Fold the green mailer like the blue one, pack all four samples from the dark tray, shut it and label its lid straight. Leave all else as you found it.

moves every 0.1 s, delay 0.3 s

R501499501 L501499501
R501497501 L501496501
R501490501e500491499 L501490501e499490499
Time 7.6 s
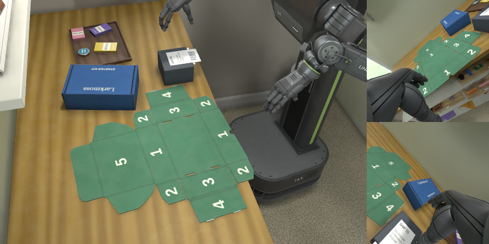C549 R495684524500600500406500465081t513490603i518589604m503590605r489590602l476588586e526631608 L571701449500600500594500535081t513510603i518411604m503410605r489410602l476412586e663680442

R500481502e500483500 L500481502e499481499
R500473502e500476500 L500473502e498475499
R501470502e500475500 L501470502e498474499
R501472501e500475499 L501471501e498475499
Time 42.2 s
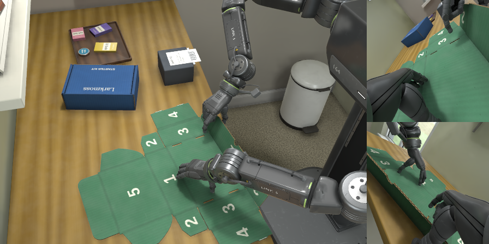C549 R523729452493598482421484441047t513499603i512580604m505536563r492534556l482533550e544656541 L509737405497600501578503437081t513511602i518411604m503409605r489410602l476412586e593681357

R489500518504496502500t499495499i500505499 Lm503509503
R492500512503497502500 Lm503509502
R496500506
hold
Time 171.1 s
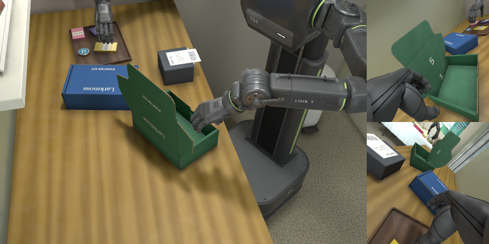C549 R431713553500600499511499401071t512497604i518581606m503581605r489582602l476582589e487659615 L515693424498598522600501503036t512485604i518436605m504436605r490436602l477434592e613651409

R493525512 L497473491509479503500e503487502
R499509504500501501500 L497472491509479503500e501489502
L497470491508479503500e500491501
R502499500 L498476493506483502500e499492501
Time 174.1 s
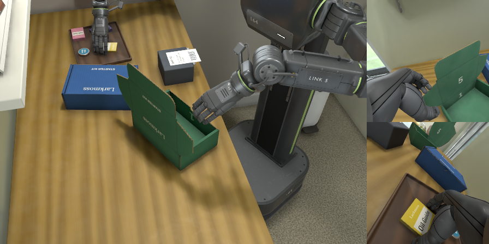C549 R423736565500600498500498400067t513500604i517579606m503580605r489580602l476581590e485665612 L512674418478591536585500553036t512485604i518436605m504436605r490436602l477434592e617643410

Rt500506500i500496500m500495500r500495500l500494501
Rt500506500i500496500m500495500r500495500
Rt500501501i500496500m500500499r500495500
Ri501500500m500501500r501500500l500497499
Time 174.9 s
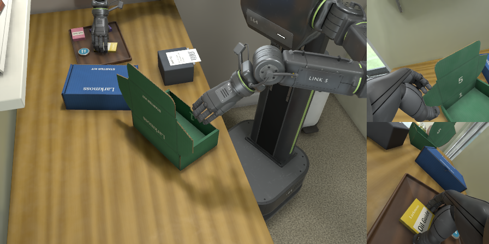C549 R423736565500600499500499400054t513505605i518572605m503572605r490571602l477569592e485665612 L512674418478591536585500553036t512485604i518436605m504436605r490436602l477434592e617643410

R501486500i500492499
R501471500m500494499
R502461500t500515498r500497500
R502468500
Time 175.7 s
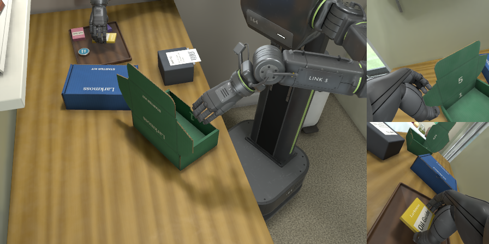C549 R424724566500600498499498400051t513508604i517572605m503572605r489571602l477568591e487661615 L512674418478591536585500553036t512485604i518436605m504436605r490436602l477434592e617643410

R509480488502498500500
R518464475504496500500t499516498i500492500
R525464463505494501500
R529476458504493501500
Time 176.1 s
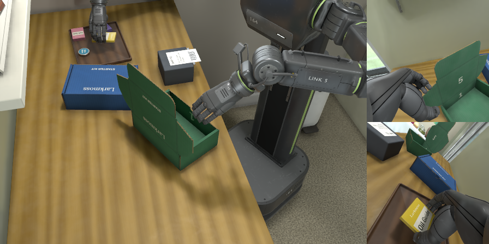C549 R424724565500600499500499400051t513508604i517572605m503572605r489571602l477568591e487661615 L511674418478591536585500553036t512485604i518436605m504436605r490436602l477434592e617643410

R531487454503491501500
R534493451503491500500
R535495448503491500500
R537496446503491500500
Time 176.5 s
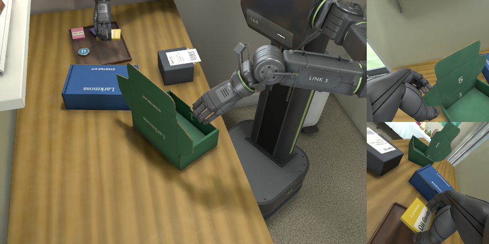C549 R432713552499600504507504400051t513508604i517572605m503572605r489571602l477568591e488659616 L512674418478591536585500553036t512485604i518436605m504436605r490436602l477434592e617643410

R538496445502491501500
R538497445502491501500e483507471
R538497445502491501500
R538497445503491500500
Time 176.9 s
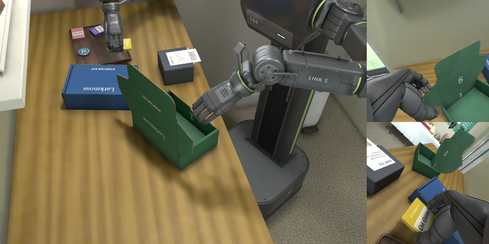C549 R444711533498600509519509402051t513508604i517572605m503572605r489571602l477568591e484661611 L512674418478591536585500553036t512485604i518436605m504436605r490436602l477434592e617643410

R538498445503491500500
R538498445502491500500
R538499445500491500500
R538499446499491500500e490507451
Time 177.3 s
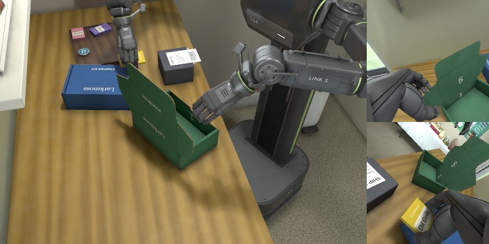C549 R457711512496599512530513405051t513508604i517572605m503572605r489571602l477568591e477664599 L512674418478591536585500553036t512485604i518436605m504436605r490436602l477434592e617643410

R537500446497491499500e493506450
R537500446496491498500e496506448
R537501446496491498500e500508447
R537502447496491498500e503508446
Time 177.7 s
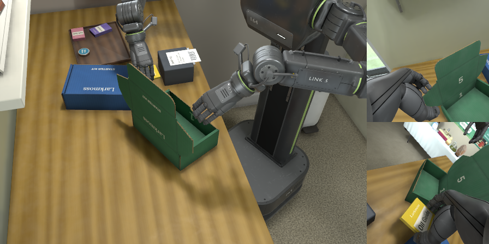C549 R468710494495599513539514409051t513508604i517572605m503572605r489571602l477568591e471668581 L512674418478591536585500553036t512485604i518436605m504436605r490436602l477434592e617643410

R537503447496491498500t498516498r501497499e507509445
R536503448496491498500e510508447
R534504450495491498500e513507449
R532507454495491498500
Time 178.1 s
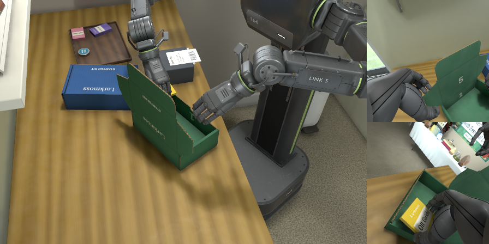C549 R482711471496600508551509414051t513508604i517572605m503572605r489571602l477568591e470670562 L512674418478591536585500553036t512485604i518436605m504436605r490436602l477434592e617643410

R528520459495492497500
R525535465496493497500
R517549475496496497500
R510555486t501516499r500497500
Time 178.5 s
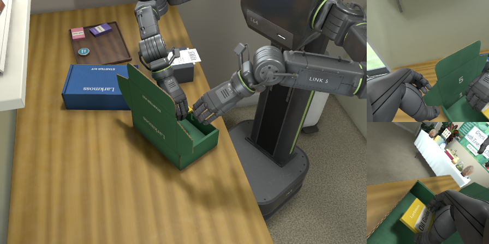C549 R494713452498600503561503421051t512508604i518571605m503572605r490571602l477568591e474672543 L512674417478591536585500553036t512485604i518436605m504436605r490436602l477434592e617643410

R504546495
R500531500
R499515502
hold
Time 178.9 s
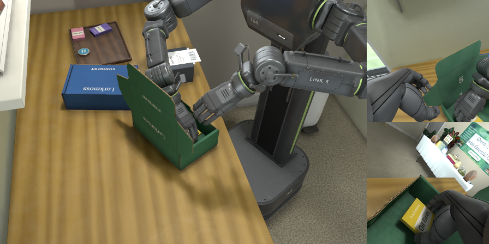C549 R500731442502600500565499424051t512508604i518571605m503572605r490571602l477568591e481682533 L512674417478591536585500553036t512485604i518436605m504436605r490436602l477434592e617643410

hold
hold
hold
hold
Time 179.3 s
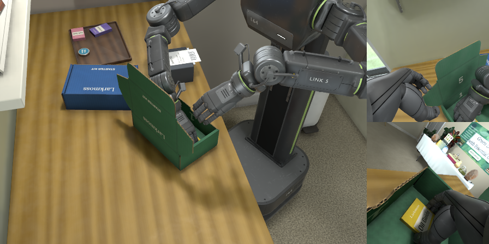C549 R500736442501600499565498424051t512508605i518571605m503572605r490571602l477568591e483686532 L512674417478591536585500553036t512485604i518436605m504436605r490436602l477434592e617643410

R499499502
R499500503
R499500503
hold
Rt502516498m501495499r499497500
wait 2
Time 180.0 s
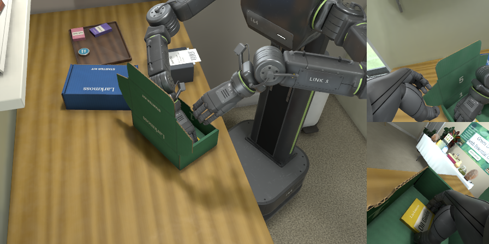C549 R500737443501600499565498424051t512508605i518571605m503572605r490571602l477568591e483686533 L512674417478591536585500553036t512485604i518436605m504436605r490436602l477434592e617643410

Rt500509500i500496500m500497500r500499500
Rt499501500i500499500m499500500r501500500
Rt499499500i500501500m500501500r501501500l500501500
Rt499499500i500502500m500502500r500502500l500502500
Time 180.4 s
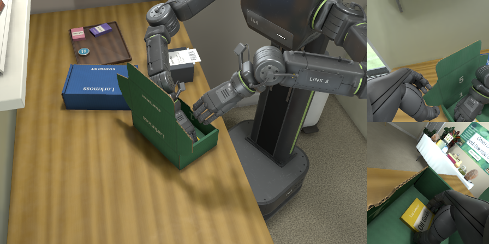C549 R500737443501600499565498424051t514508604i518572605m504572605r489571602l477568591e483686533 L512674417478591536585500553036t512485604i518436605m504436605r490436602l477434592e617643410

Rt499498500i500502500m500502500r500503500l500503500
Rt499498500i500503500m500503500r500503500l500504500
Rt500493500i500506500m500506500r500507500l500509499
Rt500494500i500505500l500509498
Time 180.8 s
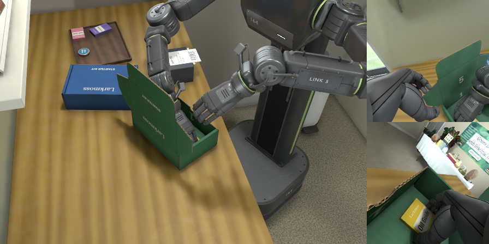C549 R500737443501600499565498424054t513506605i518573605m503573605r490572602l477569591e483686533 L512674417478591536585500553036t512485604i518436605m504436605r490436602l477434592e617643410

hold
Rt500499500l500502499
R500497501l499502499
R500492501e498493499
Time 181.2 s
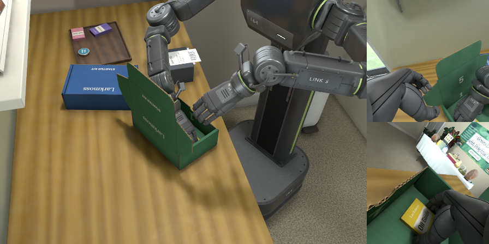C549 R500737443501600499564498424065t512501605i518578605m503578605r489578602l477578590e483686533 L512674417478591536585500553036t512485604i518436605m504436605r490436602l477434592e617643410

R499480503
R498463505500500501500
R495451512501501501500
R489447521503505502500
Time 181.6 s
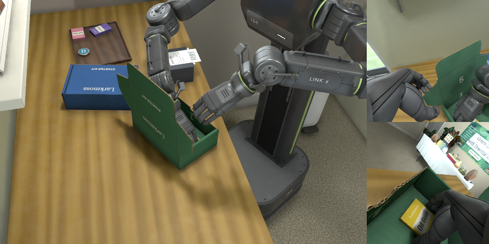C549 R500736443501600499564498424067t512500605i518579605m503579605r489580602l478578591e483685533 L512674417478591536585500553036t512485604i518436605m504436605r490436602l477434592e617643410

R482456532504510502500t500495500i500505500m500505500r500505500l499506498
R477470540504513502500t500490499i500507500m500510500r500508500l499510495e480479539
R473483546504515502500
R472491549504516501500i500505499r500505500l500506497
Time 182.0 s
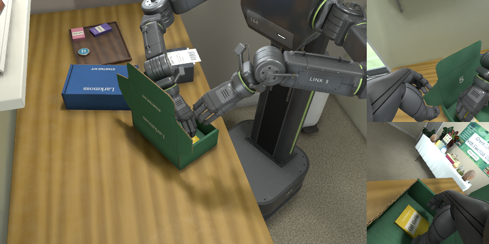C549 R498721446500600500563500422067t512500605i518579605m503579605r489580602l478578591e478677537 L512674417478590536585500553036t512485604i518436605m504436605r490436602l477434592e617643410

R471495551504517501500r500503500l499504498
R470497552504518500500
R469498553504518500500r500501500
R468498555504517500500
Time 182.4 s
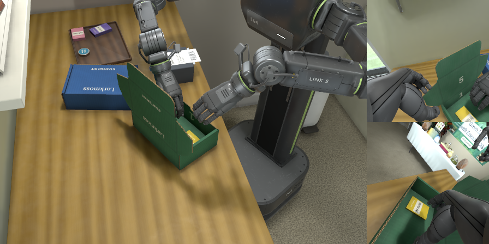C549 R489712462498600505548506412081t512490603i518587605m503589605r489588602l477585587e472671553 L512674418478591536585500553036t512485604i518436605m504436605r490436602l477434592e617643410

R467498555504517501500
R467498555504517501500e506488552
R467499555504517501500
R467499555504517501500
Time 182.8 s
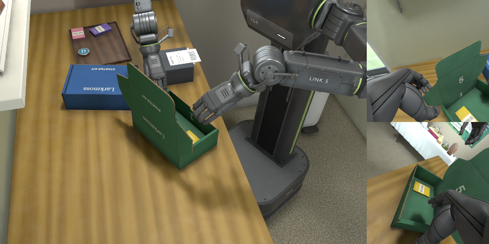C549 R478711481499600510527510404081t512490603i518589604m503589605r489590602l476588586e470669573 L512674418478591536585500553036t512485604i518436605m504436605r490436602l477434592e617643410

R468499555504517501500
R468499555504517500500
R468499555503517500500
R468499555502517501500
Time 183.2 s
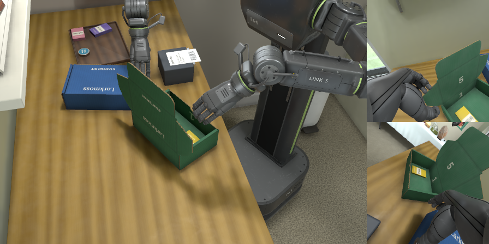C549 R466711501500599514506514401081t512490603i518589604m503589605r489590602l476588586e474665592 L512674418478591536585500553036t512485604i518436605m504436605r490436602l477434592e617643410

R468499555501517502500
R468499555500517502500
R468500555498517502500
R469500555497517502500
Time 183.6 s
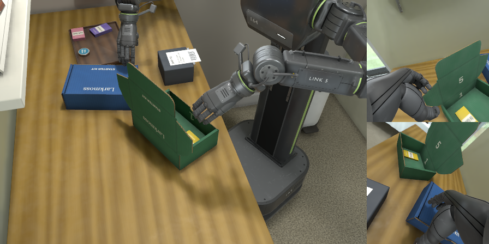C549 R455711522504599517484517403081t512490603i518589604m503589605r489590602l476588586e481661607 L512674418478591536585500553036t512485604i518436605m504436605r490436602l477434592e617643410

R468501555497517502500
R469501555497517502500
R469501555497517502500
R469502555497517502500
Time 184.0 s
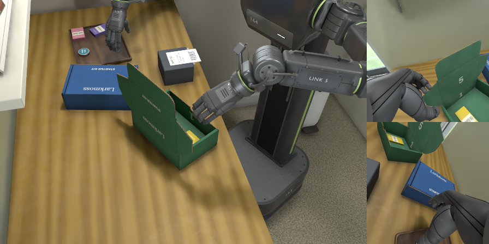C549 R443711542505599514463514408081t512490603i518589604m503589605r489590602l476588586e490657619 L512674418478591536585500553036t512485604i518436605m504436605r490436602l477434592e617643410

R469503554497517503500e513497512
R470503553497517503500
R472505550497517503500
R473510548497516503500
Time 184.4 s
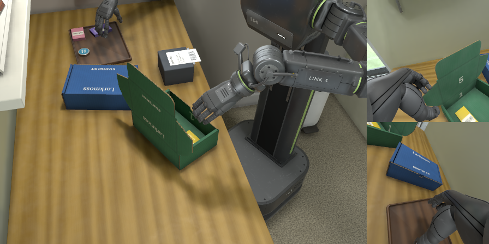C549 R432711563505600508444510418081t512490603i518589604m503589605r489590602l476588586e498653626 L512674418478591536585500553036t512485604i518436605m504436605r490436602l477434592e617643410

R476519544496515504500
R478531540496512504500
R483534531498509504500
R490523518
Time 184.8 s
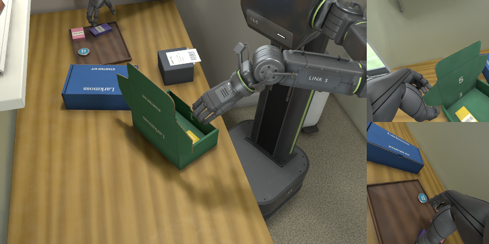C549 R421714582503600503427504431081t512490603i518589604m503589605r489590602l476588586e501653628 L512674418478591536585500553036t512485604i518436605m504436605r490436602l477434592e617643410

hold
hold
hold
hold
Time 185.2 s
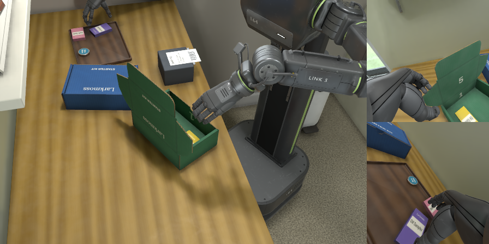C549 R415724594499600499419499441081t512490603i518589604m503589605r489590602l476588586e499654627 L511674418478591536585500553036t512485604i518436605m504436605r490436602l477434592e617643410

hold
hold
R502499498
R503499497
hold
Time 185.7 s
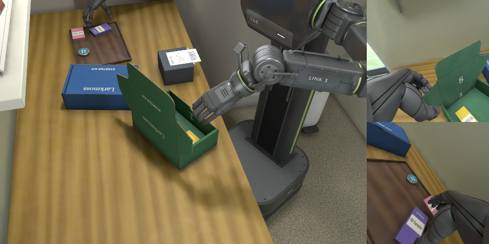C549 R414725594499600500419499441081t512490603i518589604m503589605r489590602l476588586e499654627 L512674418478591536585500553036t512485604i518436605m504436605r490436602l477434592e617643410

hold
R502499500499500500500
hold
R501499500
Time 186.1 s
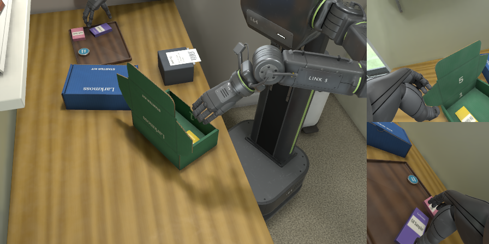C549 R415725593499600500419499441081t512490603i518589604m503589605r489590602l476588586e499654627 L512674418478591536585500553036t512485604i518436605m504436605r490436602l477434592e617643410

R501507501
R501522502
R500530503
R500528502
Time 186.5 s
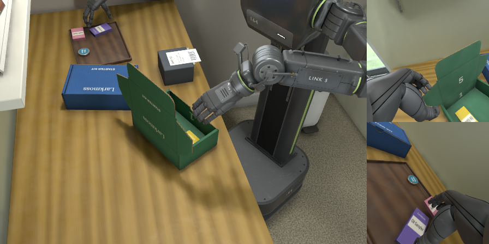C549 R415725593499600499419498441081t512490603i518589604m503589605r489590602l476588586e500654627 L512674418478591536585500553036t512485604i518436605m504436605r490436602l477434592e617643410

R501518501
hold
hold
hold
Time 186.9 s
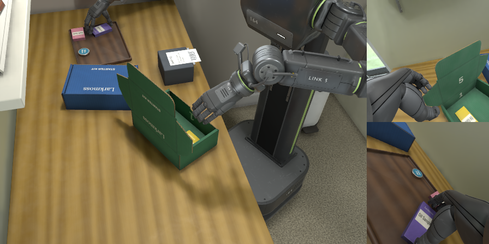C549 R415735594499600499419499441081t512490603i518589604m503589605r489590602l476588586e497656625 L511674418478591536585500553036t512485604i518436605m504436605r490436602l477434592e617643410

R501499500t500509501i500495501m500495500r500494500l500496502
hold
Rt500508501i500494501m500495500r500494500
Rt500501501i500500501m500499500r500499500
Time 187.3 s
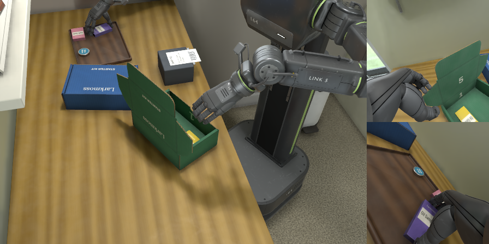C549 R415736594499600499419498441081t512490603i518589604m503589605r489590602l476588586e496657625 L512674418478591536585500553036t512485604i518436605m504436605r490436602l477434592e617643410

Rt500508501i500496501m500498500r500498501l500497502
Rt500516502i500493502m500497500r500498501
Rt500521501i500490502m500496500
Ri500490502
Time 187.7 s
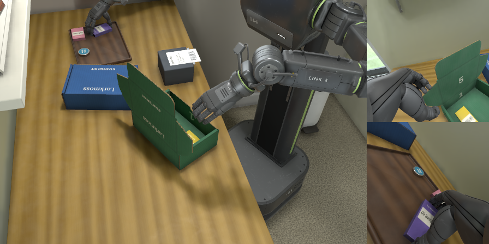C549 R415736594499600499419498441081t513493604i518586605m503585605r489585602l476584588e496657625 L512674418478591536585500553036t512485604i518436605m504436605r490436602l477434592e617643410

R501496500t500517501i500489502m500495500
R501490500m500495501
R501479500t499517502
R501464500
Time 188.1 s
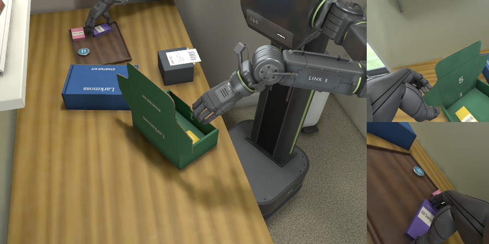C549 R415736594499600499419498441077t513496604i518586605m503586605r489586602l476581589e496657625 L512674418478591536585500553036t512485604i518436605m504436605r490436602l477434592e617643410

R502463500
R502475500
hold
hold
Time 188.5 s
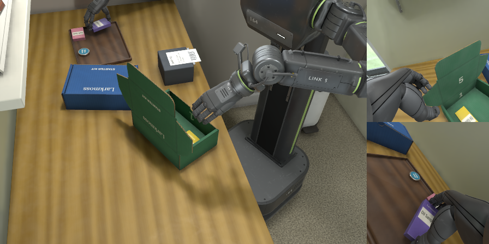C549 R415728594499600499419498441077t512495604i518585605m503585605r489585602l476581590e498655626 L511674418478591536585500553036t512485604i518436605m504436605r490436602l477434592e617643410

hold
hold
hold
hold
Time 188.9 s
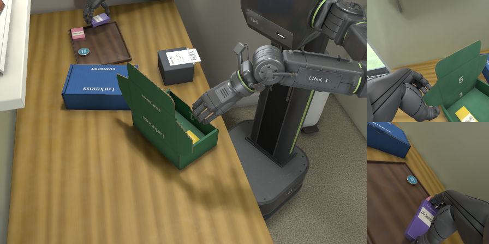C549 R415724594499600499419498441077t512496604i518585605m503585605r489585602l476581590e500654628 L511674418478591536585500553036t512485604i518436605m504436605r490436602l477434592e617643410

hold
R501498501
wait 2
R502499500
hold
R503496498
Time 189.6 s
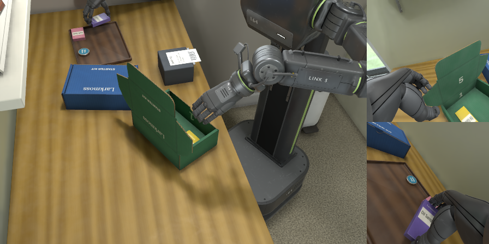C549 R415724594499600499419498441077t512496604i518585605m503585605r489585602l476581590e500654628 L512674418478591536585500553036t512485604i518436605m504436605r490436602l477434592e617643410

R508482487501500499500
R515467474503500497500
R521467463503499496500
R525476457503499497500e501499501
R527487454502499497500
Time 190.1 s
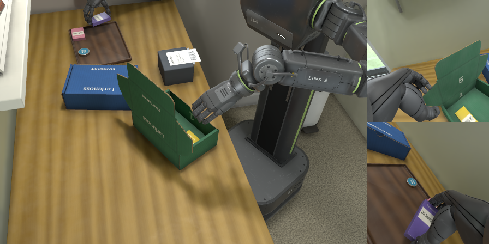C549 R416720592500600499419500441077t512496604i518585605m503585605r489585602l476581590e501653628 L511674418478591536585500553036t512485604i518436605m504436605r490436602l477434592e617643410

R528493451502499497500t501518501i499490502
R529495449502499497500
R531496446502499497500
R532496444502499497500
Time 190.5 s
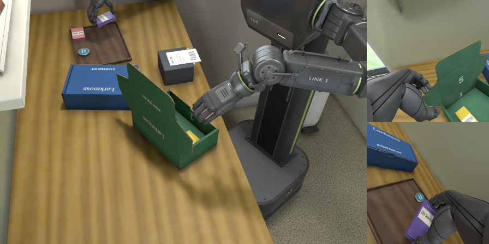C549 R424712576504600503420505440077t512496604i518585605m503585605r489585602l476581590e502652629 L512674418478591536585500553036t512485604i518436605m504436605r490436602l477434592e617643410

R532497444
R532497444501499498500
R532498445501499497500
R532498445502499497500
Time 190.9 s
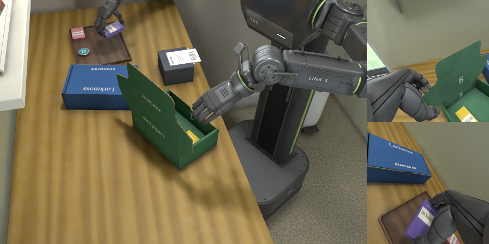C549 R435711556507600506421510440077t513496604i517586605m503585605r489585602l476581590e497653626 L512674418478591536585500553036t512485604i518436605m504436605r490436602l477434592e617643410

R532498444502499497500
R532498444e472514461
R532499444e473511456
R532499445499499500500t499517501r501497500e476512455
